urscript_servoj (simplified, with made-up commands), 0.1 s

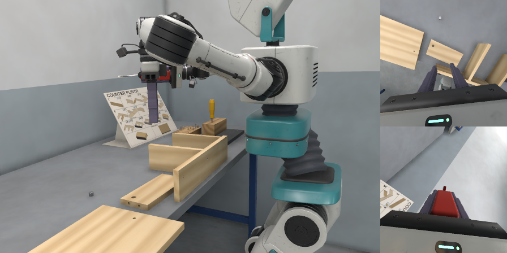R joints 96 50 -97 113 0 -24 -23, 620 -50 355, 78 62 -3, -26 38 89, 42. L joints 132 65 -110 119 -66 98 -98, 359 289 248, 0 0 -100, 49 -87 0, 44. Torso joints 315. Base. Camera -149 1071 420, 43 -88 -21, -90 -44 -3
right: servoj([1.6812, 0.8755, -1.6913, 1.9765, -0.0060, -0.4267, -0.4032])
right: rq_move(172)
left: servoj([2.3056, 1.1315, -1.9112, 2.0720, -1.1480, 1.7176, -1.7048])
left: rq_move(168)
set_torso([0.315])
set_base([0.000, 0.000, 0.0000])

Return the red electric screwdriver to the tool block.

right: servoj([1.9677, 0.9391, -1.9401, 1.9205, 0.3199, -0.2081, -0.4108])
right: rq_move(192)
left: servoj([2.3074, 1.1320, -1.9106, 2.0724, -1.1473, 1.7196, -1.7046])
set_base([0.000, 0.000, 0.0001])
